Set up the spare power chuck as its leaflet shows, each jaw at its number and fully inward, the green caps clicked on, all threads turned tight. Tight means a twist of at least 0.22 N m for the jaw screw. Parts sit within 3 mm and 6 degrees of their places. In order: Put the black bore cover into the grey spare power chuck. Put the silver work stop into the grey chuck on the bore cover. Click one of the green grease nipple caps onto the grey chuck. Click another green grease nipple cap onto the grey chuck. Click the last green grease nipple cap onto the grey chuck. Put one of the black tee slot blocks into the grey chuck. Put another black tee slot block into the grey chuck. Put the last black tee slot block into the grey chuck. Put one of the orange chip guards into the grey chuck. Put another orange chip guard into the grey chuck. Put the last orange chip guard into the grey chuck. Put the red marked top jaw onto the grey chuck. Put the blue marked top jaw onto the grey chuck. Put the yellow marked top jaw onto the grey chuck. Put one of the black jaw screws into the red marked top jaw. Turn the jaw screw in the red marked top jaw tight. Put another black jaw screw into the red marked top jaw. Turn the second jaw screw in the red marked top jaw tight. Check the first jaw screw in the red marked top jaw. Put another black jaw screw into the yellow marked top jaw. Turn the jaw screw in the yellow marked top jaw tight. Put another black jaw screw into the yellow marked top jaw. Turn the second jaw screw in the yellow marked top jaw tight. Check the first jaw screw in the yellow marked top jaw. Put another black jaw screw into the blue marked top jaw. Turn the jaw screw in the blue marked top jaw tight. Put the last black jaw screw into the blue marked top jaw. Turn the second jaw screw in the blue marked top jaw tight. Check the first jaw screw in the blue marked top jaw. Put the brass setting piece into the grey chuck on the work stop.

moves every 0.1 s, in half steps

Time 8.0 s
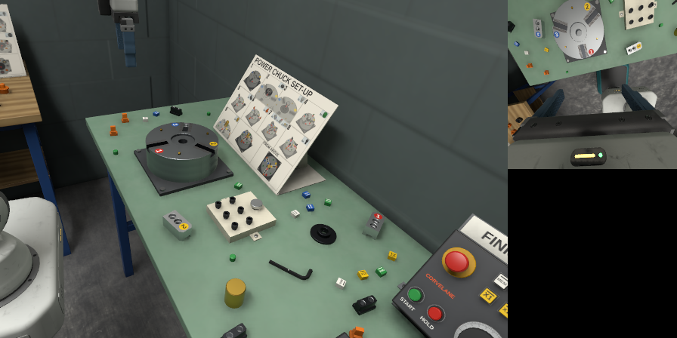C534 R437563441500600500542500409110e398499358

hold
B504500504
B512500512
B523501526
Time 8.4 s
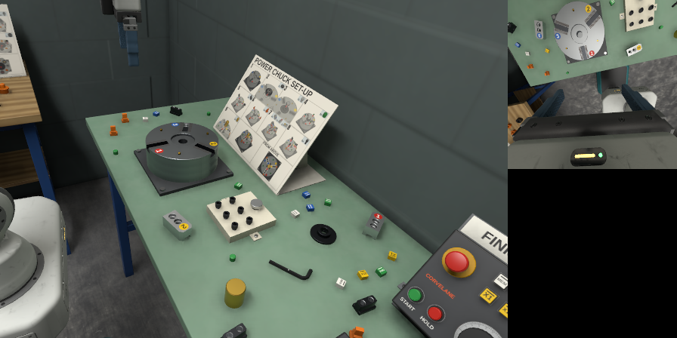C534 R439563443500600500543500410110e400499359

B534501540
R500502503 B542501551
B545502558
R499500502 B543502562
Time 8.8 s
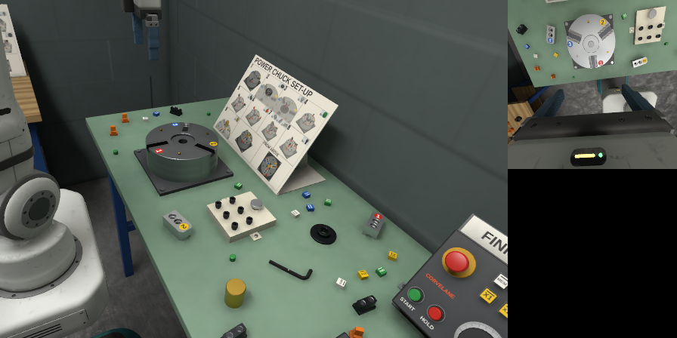C534 R444563457500600500552500414110e413499368

B539503559
B530504549
B518504534
hold
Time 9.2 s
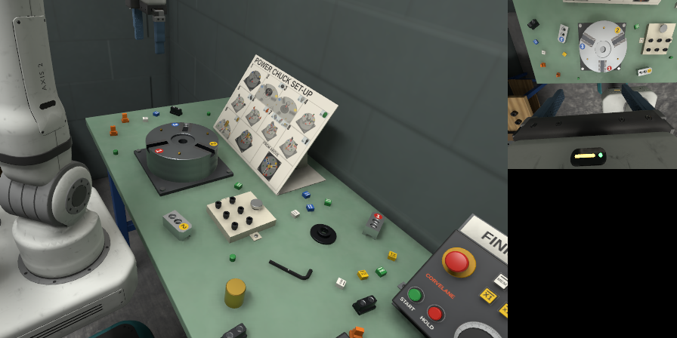C534 R443563467500600499561500421110e423499377

R499498494
hold
hold
R502500501
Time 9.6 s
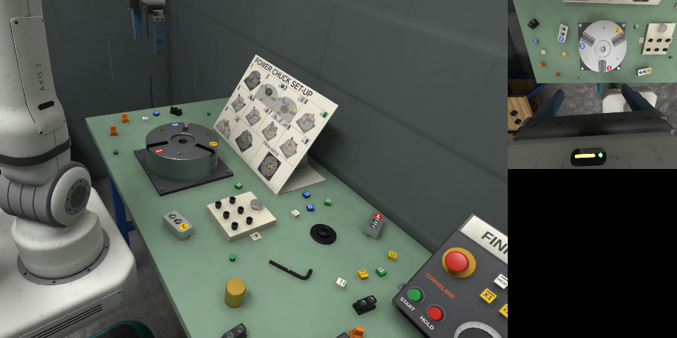C534 R443563467500600500561500421110e423499376

hold
hold
hold
R521510489500502500460 B500500500
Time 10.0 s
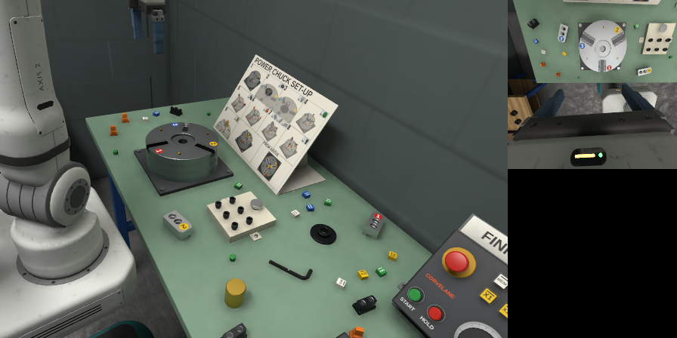C534 R443564466500600500561500420110e423499376

R547522476500502500460
R570532463500504500460
R583540459500506500460
R591544455500506500461
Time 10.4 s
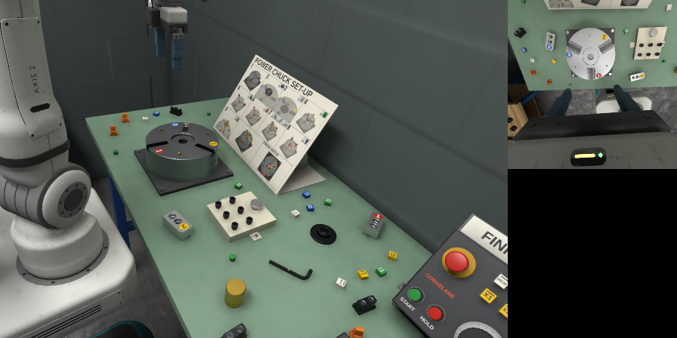C534 R459571458499600500558500418076e423499374

R595544453498506499500
R597544451500508497500
R595544453501510498500
R594544452500510500500
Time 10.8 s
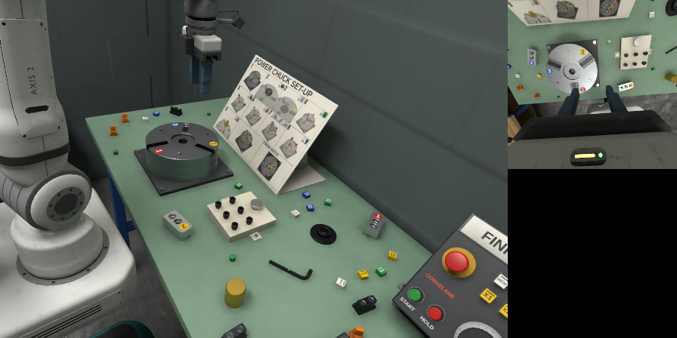C534 R479581448499600500552501415050e426499375

R595546453498508499500
R597546451500510497500
R597546451500510497500
R595544453498510499500
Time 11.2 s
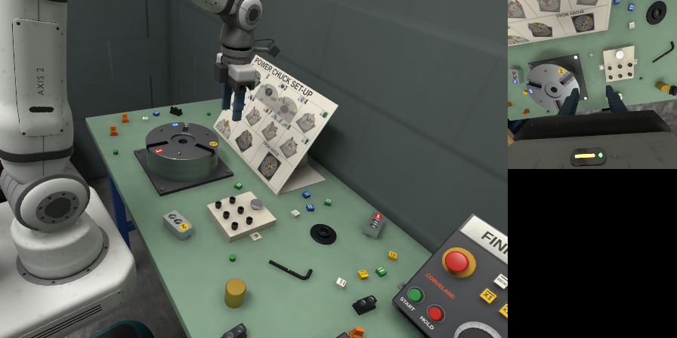C534 R500591437499600500546501411050e433500379

R595544453498510499500
R595546453500510497500
R597546451500510497500
R595544453498510499500
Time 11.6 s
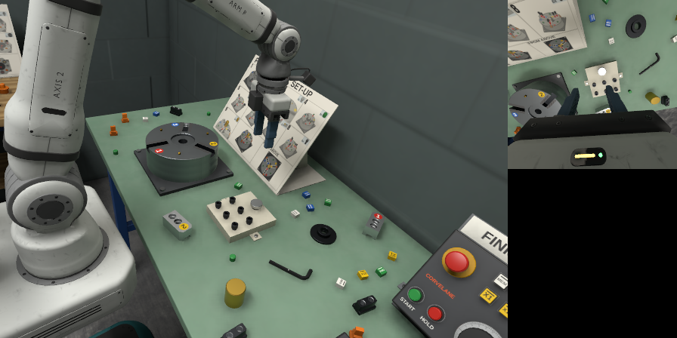C534 R520601427499600500539500408050e446503384

R595546453498510499500
R595546453501510498500
R595546453501510498500
R597544451498510499500
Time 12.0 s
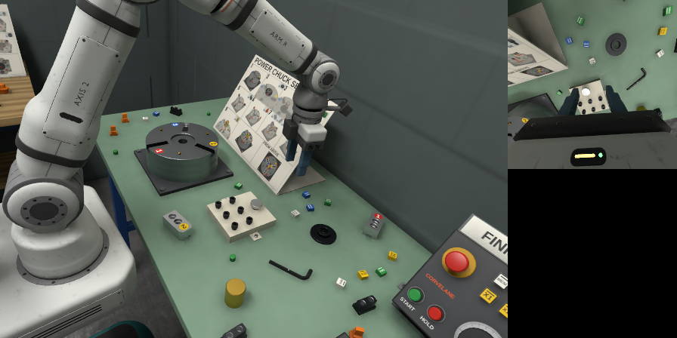C534 R541611416499600500532501405050e462509385

R595546453498508499500
R591550455500508497500
R587558457500508497500
R569572467500506500500
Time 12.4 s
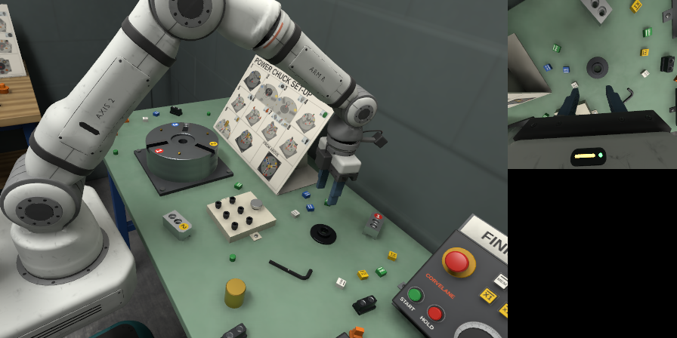C534 R560623406500600500527500404050e479519385

R544584479500504500500
R523574490500504497500
R508552496
R500526500
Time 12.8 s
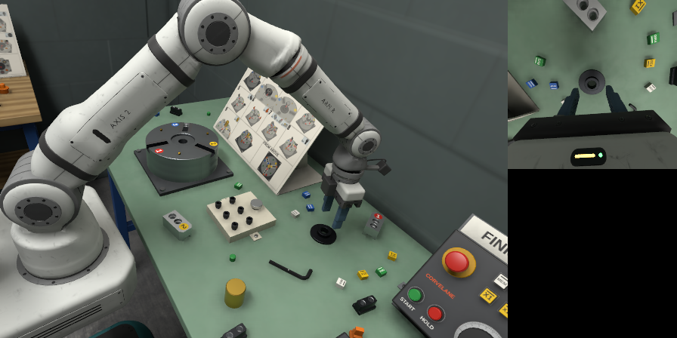C534 R564637404500600500524500403050e488527386

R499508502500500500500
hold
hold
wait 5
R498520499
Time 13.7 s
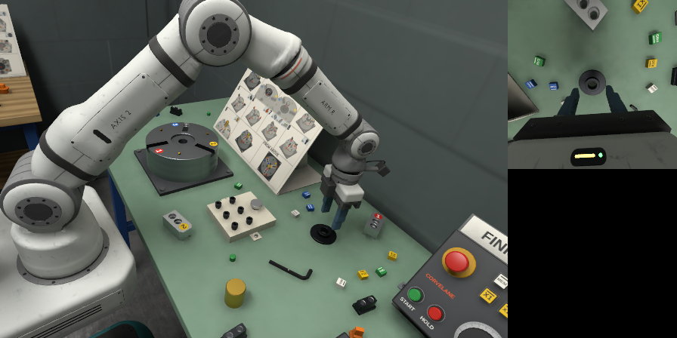C534 R564637404500600500524500403050e489527386

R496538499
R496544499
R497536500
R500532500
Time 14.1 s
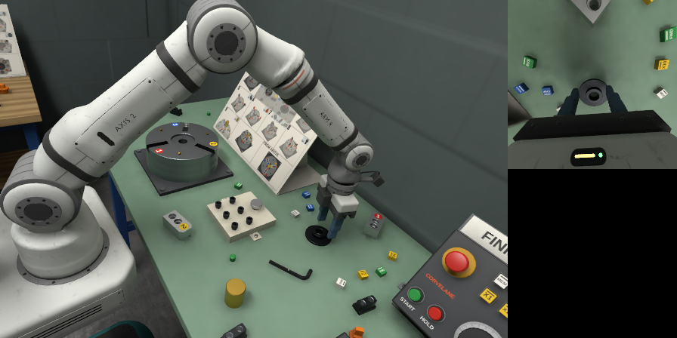C534 R563645404500600500524500403050e492530387

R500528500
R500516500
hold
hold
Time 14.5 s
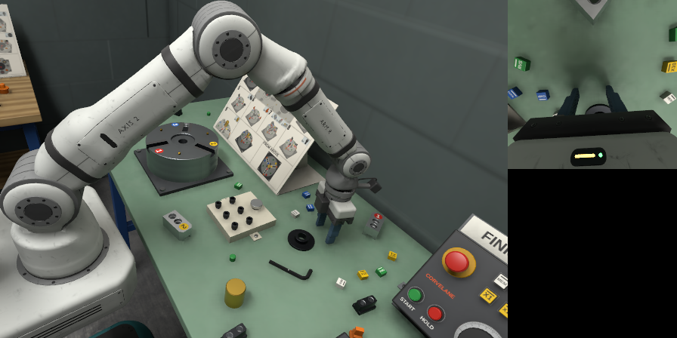C534 R563649404500600500524500403050e493532387

hold
R498474499
R492450497
R468440485500502500500
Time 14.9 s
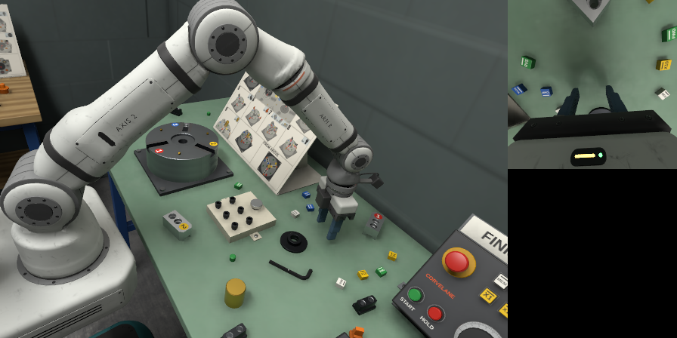C534 R563644404500600500524500403050e491529386

R443446473
R427464466500502500500
R426488465500504500500
R452516477
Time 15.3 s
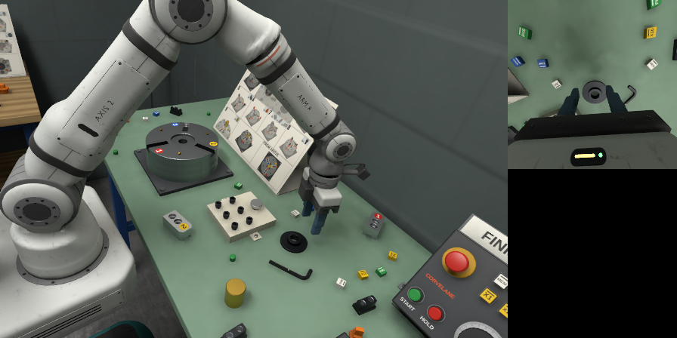C534 R549636398501600500522500403050e479518382

R482532491
R497526498
hold
hold
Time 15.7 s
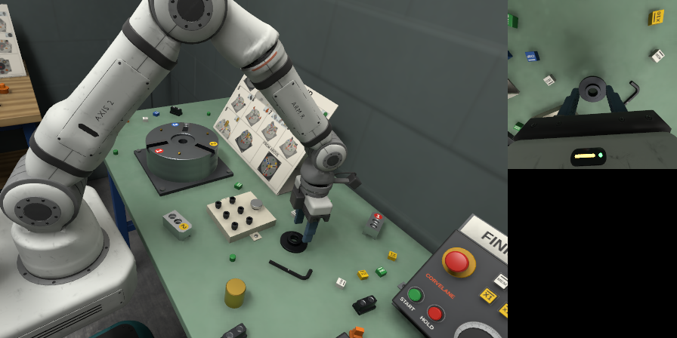C534 R546641396500600500522500402050e480519382

hold
hold
hold
hold
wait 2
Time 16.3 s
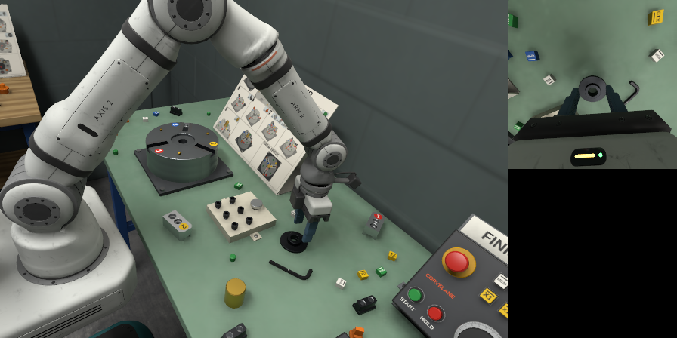C534 R546641396500600500522500402050e480519382

R488484499
R478472496
R482492496
R492522497
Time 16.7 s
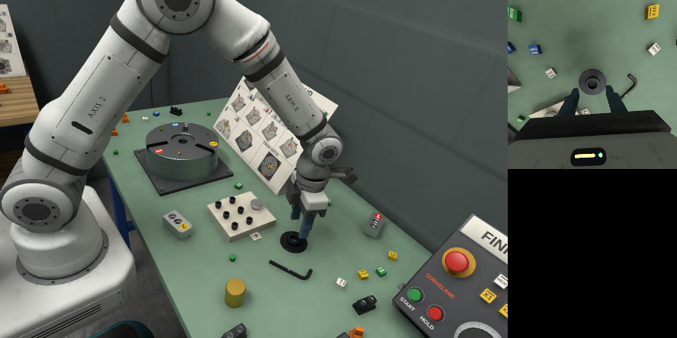C534 R543638396500600500522500402050e477517381

R500524500
hold
hold
hold
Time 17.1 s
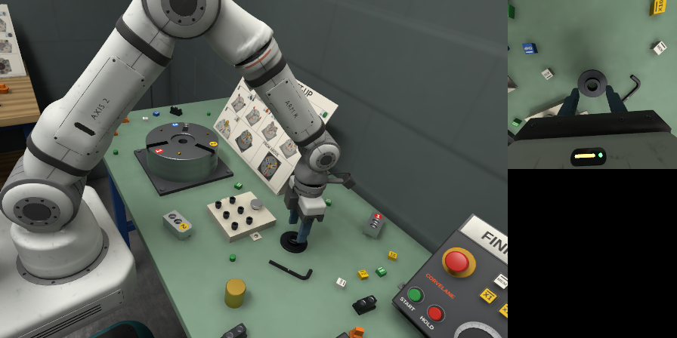C534 R543641396500600500522500402050e478518381

hold
hold
hold
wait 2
R501518498
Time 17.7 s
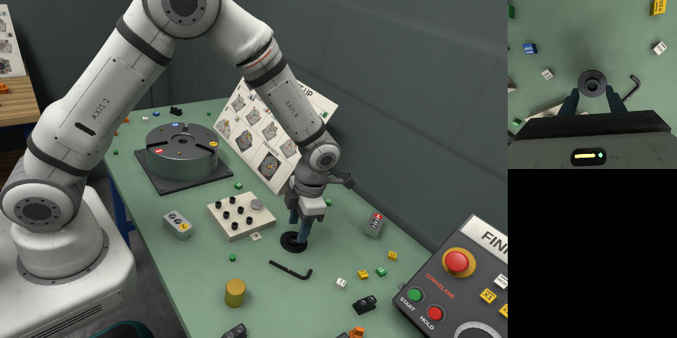C534 R543641396500600500522500402050e478518381

R501534498
R500538500
R500530500
R500516500
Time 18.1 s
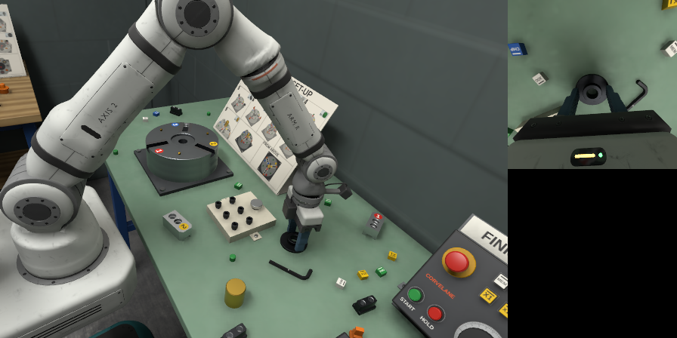C534 R543649396500600500522500402050e482521382

R500506500
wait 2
R500500500500500500460
R500500500500500500460
R500500500500500500460
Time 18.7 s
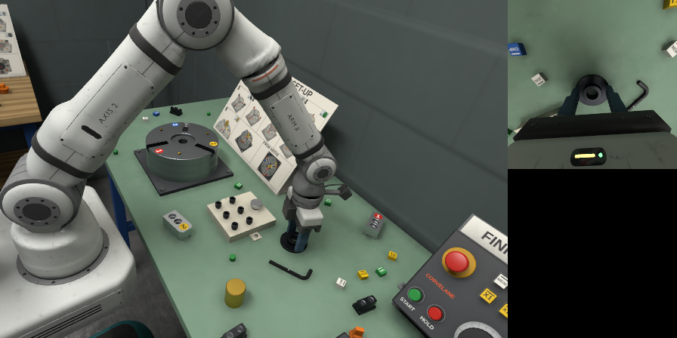C534 R543649396500600500522500402050e482521382

hold
R500500500500500500460
hold
hold
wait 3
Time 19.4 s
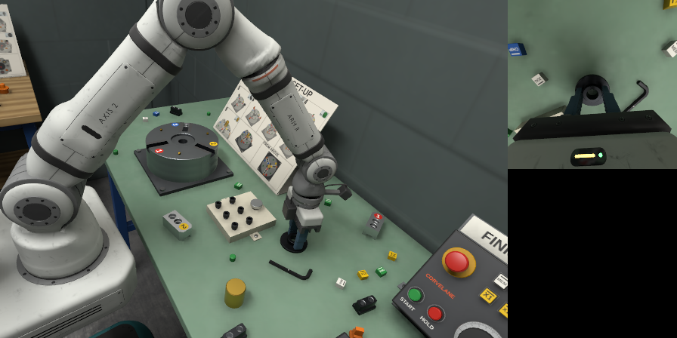C534 R543649396500600500522500402035e482521382

R497474500
R491450508
R468438528
R443442550
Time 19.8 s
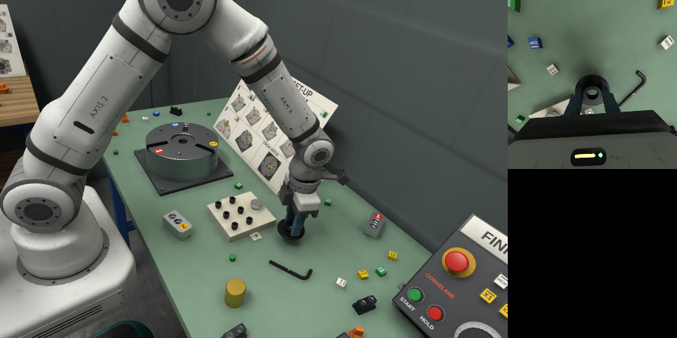C534 R538639400500600500522500402035e476517382

R427452564
R419464571
R418470573
R416472574
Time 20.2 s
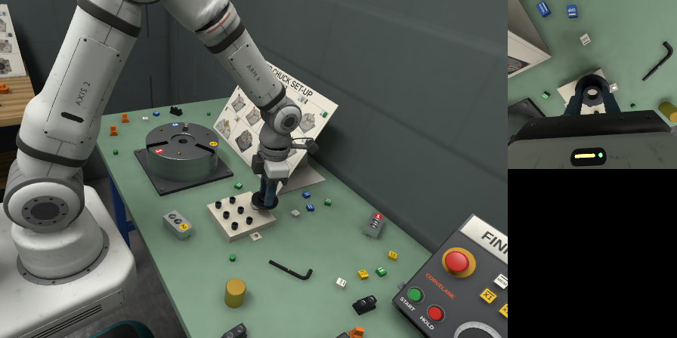C534 R521632415500600500522500402035e462509386

R416472574
R416470574
R416470574
R416472574
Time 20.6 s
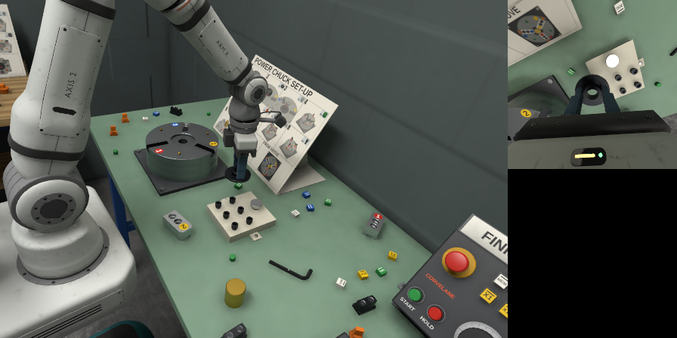C534 R503625431501600500522499402035e449505389

R416472574
R416470574
R416470574
R416470574
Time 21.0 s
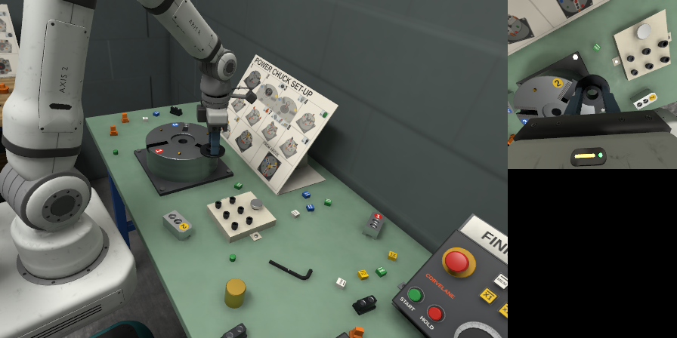C534 R485619447501600499522499402035e440503390

R416472574
R416472574
R420476572
R428484563
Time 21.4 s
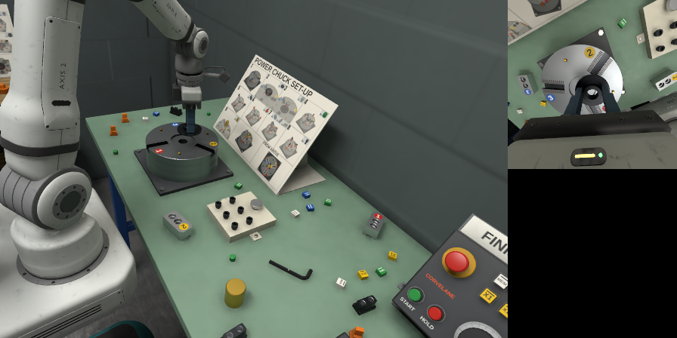C534 R468614462501600499522499402035e434503393

R455508541
R481530518
R498526506
R500508503
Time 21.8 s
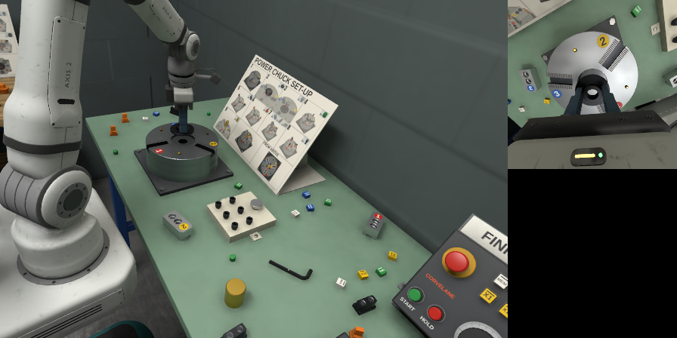C534 R464619466500600500522500402035e434504398

hold
hold
hold
hold
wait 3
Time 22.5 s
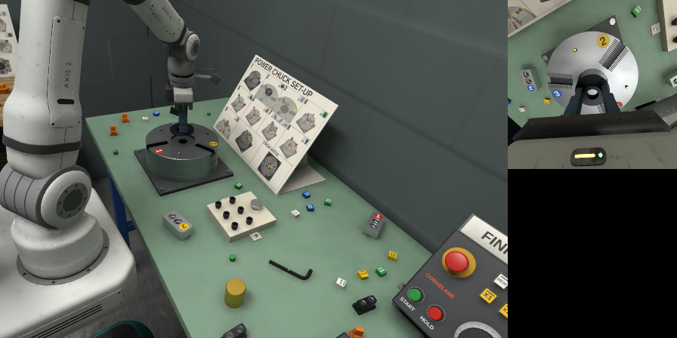C534 R464619466500600500522500402035e434504398

R501512498
R503526500502500501500
R503530500
R503520500
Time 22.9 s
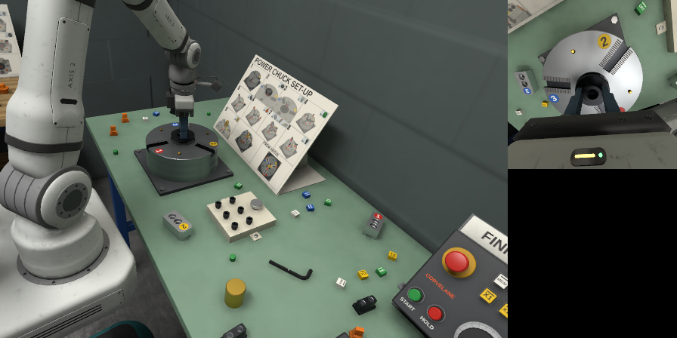C534 R464624466500600500522500402035e435505400

R500508500
R500502500
hold
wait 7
R500500500
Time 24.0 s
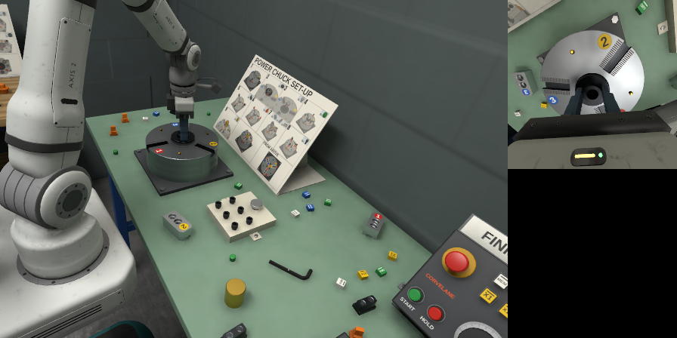C534 R464625466500600500522500402035e436506401

R500504500
R500506500
R498506499
R498506499
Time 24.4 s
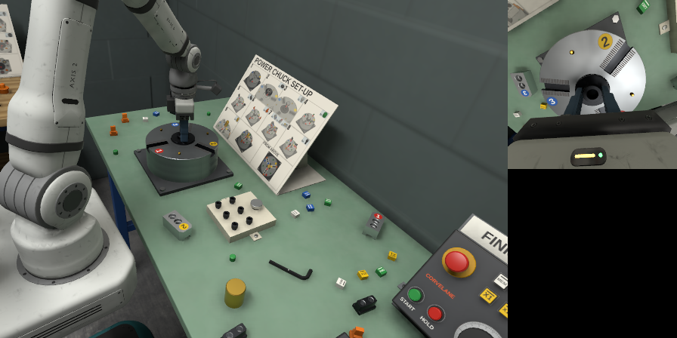C534 R464626466500600500522500402035e436506402

R500508500
R500508500
R500508500
R498506499
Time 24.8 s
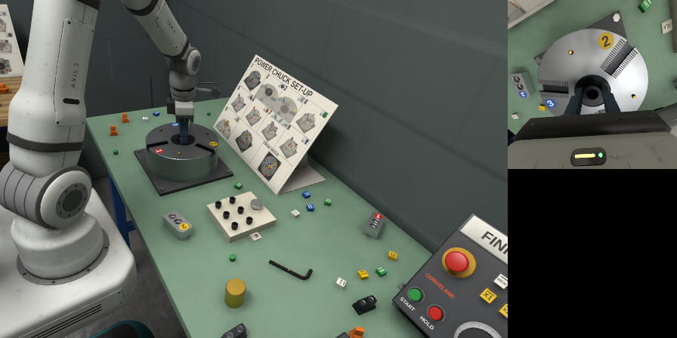C534 R464628466500600500522500402035e436507403

R498508499
R500498500500500500500
hold
hold
hold
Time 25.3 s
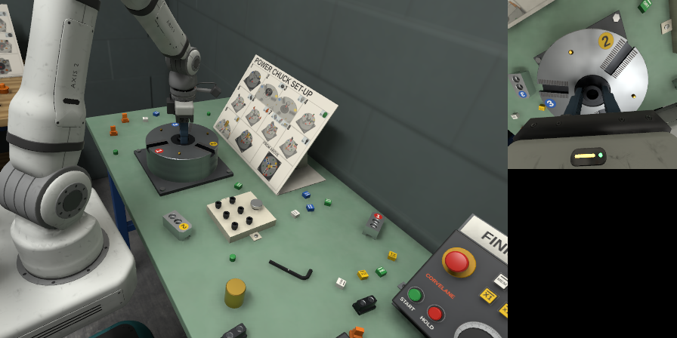C534 R464628466500600500522500402035e436507403

hold
hold
R500500500500500500511
hold
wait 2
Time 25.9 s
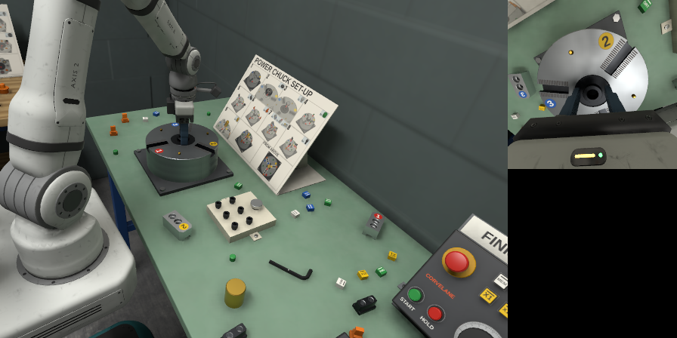C534 R464628466500600500522500402046e436507403

hold
hold
R500472497
R506446492
R533448470500496500500
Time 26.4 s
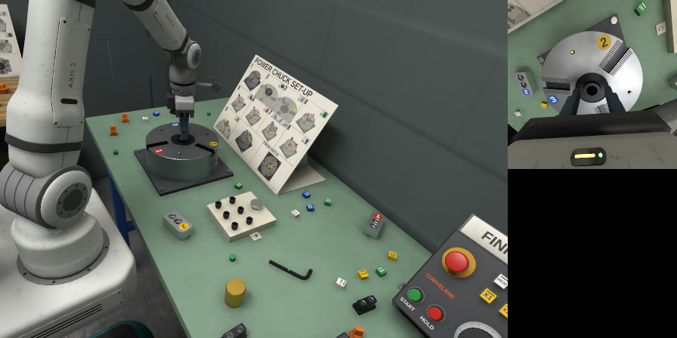C534 R465622465500600500522500402046e435505400

R565468447500492500500
R583492430499490502500
R588506424500490500500
R590516423498488499500
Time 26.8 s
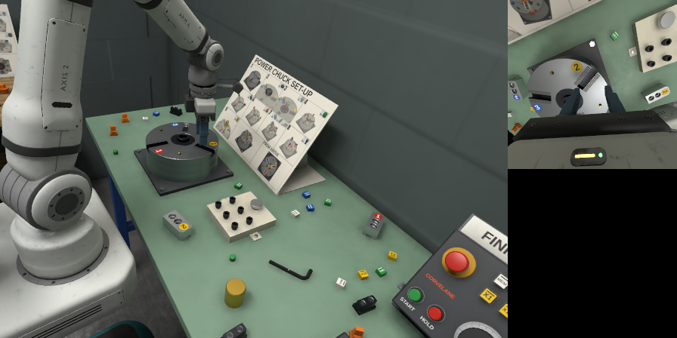C534 R481619452499600501528501404046e438503392

R592518422498486499500
R592516422498486499500
R592516422498488499500
R592516422498488499500
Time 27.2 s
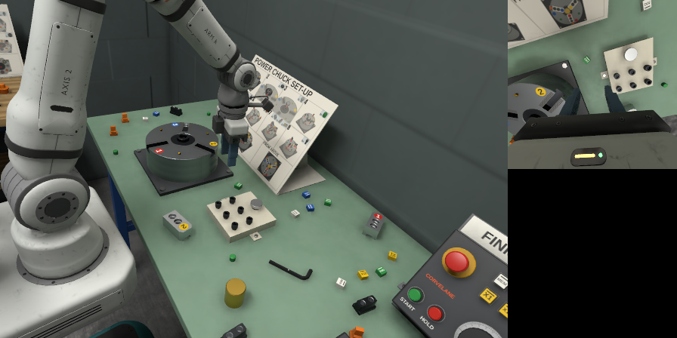C534 R500622435499600500538501407046e446504389

R590520423498488499500
R580532430500490497500
R567546443500492497500
R542552466
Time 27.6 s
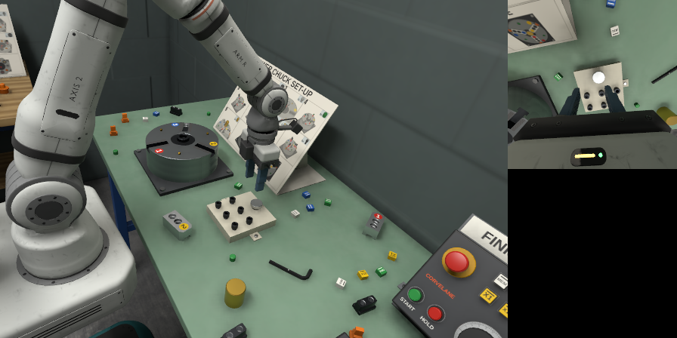C534 R517629420500600501544501410046e457508388

R515550487498498499500
R501530498
R500510500
hold
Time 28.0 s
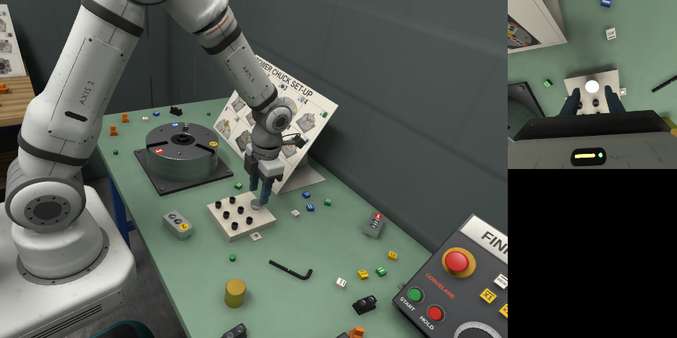C534 R519636419500600500545500411046e462510390

hold
hold
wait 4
R498516499
R497532500
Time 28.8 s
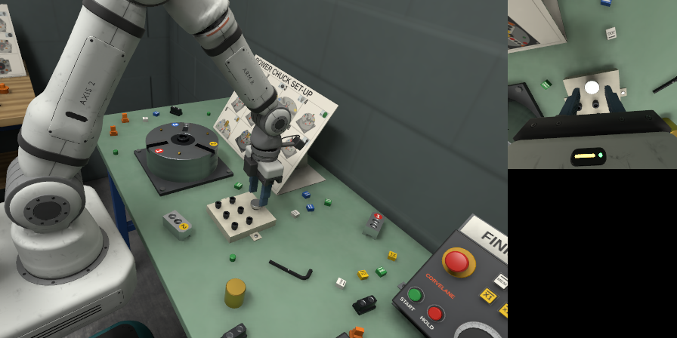C534 R519638419500600500545500411046e463511390

R499536502
R500530500
R498516499
hold
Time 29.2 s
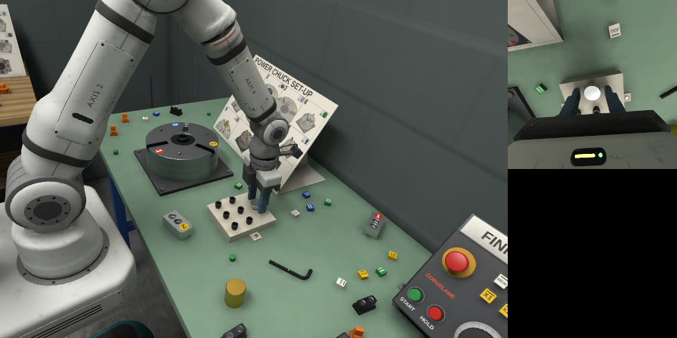C534 R519643419500600500545500411046e466513392

hold
R500500500500500500460
R500500500500500500460
R500500500500500500460
hold
R500500500500500500462
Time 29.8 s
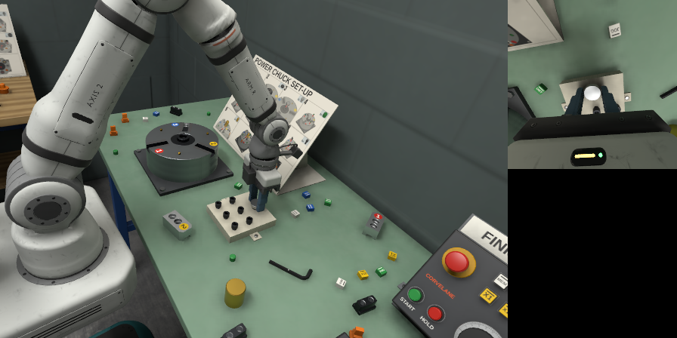C534 R519643419500600500545500411031e466513392

hold
hold
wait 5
R500474500
R496446502
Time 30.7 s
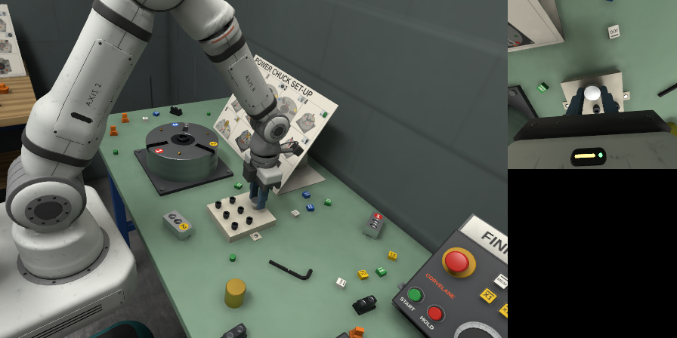C534 R519640419500600500545500411031e465512391

R480428515
R461424533
R442438551
R426454562
